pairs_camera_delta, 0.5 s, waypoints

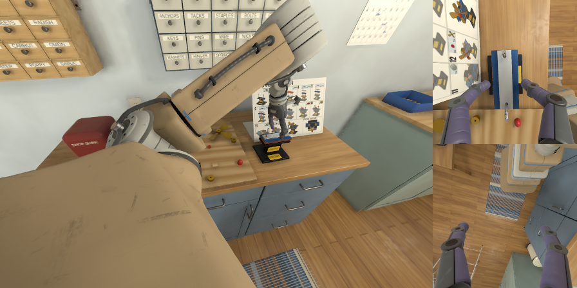R 328 285 80, 0 74 67, -42 -61 67, 126, tips 0 -74 146, 0 74 147. L 264 -57 632, 26 68 69, 22 65 -72, 55, tips 0 37 146, 0 -34 147. Base. Head 65 42. Camera 520, 0 -74 -67

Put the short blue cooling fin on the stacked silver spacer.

R: position x=+0 y=+0 z=+0 index index_x=+0 index_y=+0 index_z=+0 | L: position x=-74 y=-54 z=-17 rotation rx=-6.2 ry=-13.9 rz=-10.3 grip=+8 thumb thumb_x=+0 thumb_y=+3 thumb_z=+0 index index_x=+0 index_y=-6 index_z=+0 | base forward=+0 left=+0 turn_left=+0.0
